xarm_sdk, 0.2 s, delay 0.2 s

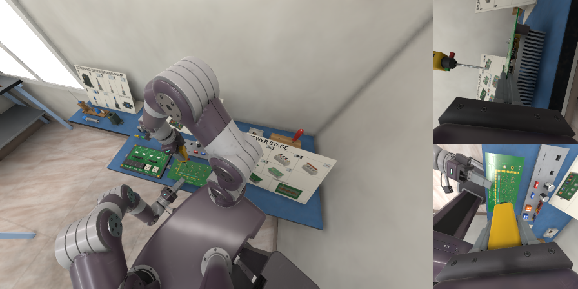R 314 -190 280, -18 -16 -97, 67 -74 -1, 46. L 302 -126 72, 8 -100 1, 0 0 -100, 2. Base. Head -49 57. Camera -12 -53 851, 35 -41 -84, -75 -66 0
right.set_servo_cartesian([314.1, -189.7, 280.4, -179.6, 13.9, 42.3])
right.set_gripper_position(419)
left.set_servo_cartesian([302.2, -125.6, 71.9, -89.7, 0.3, -175.3])
left.set_gripper_position(17)
base.move(0.0, 0.0, 0.0)
head.move(-48.8, 57.3)

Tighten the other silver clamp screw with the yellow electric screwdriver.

right.set_servo_cartesian([376.5, -160.4, 270.0, -179.4, 13.4, 49.0])
right.set_gripper_position(329)
left.set_servo_cartesian([302.4, -125.7, 71.2, -89.7, 0.5, -175.5])
left.set_gripper_position(0)
